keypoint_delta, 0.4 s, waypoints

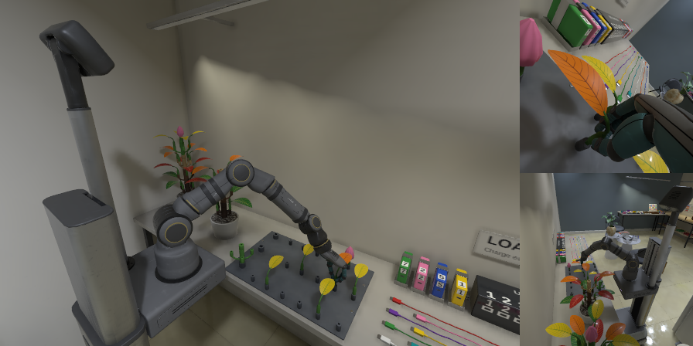R 261 654 701, 0 100 0, 79 0 -61, 5, tips 13 30 104, 20 48 105, 6 46 106. Base. Camera 715, -1 34 94, 100 2 0

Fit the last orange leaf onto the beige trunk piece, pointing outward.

R484407510503500496495500502t500505499i500498499m500498499 B500501500
